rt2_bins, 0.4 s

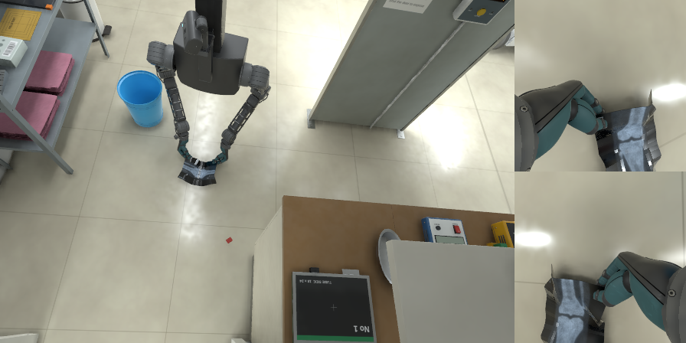R 223 -93 46, 58 65 -48, -1 -59 -81, 0, tips 15 40 124, 21 50 126, 4 49 125, -12 47 122. L 216 87 47, 58 -66 -48, 1 -58 81, 0, tips 15 -40 124, 22 -49 125, 3 -51 125, -13 -46 121. Base. Camera 1107 244 1910, -43 6 -90, -16 98 15

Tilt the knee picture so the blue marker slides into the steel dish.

0 106 128 128 128 128 128 254 128 128 128 128 128 128 128 128 128 128 128 128 106 129 128 128 128 128 255 128 128 128 128 127 129 128 128 128 128 128 128 128 128 128
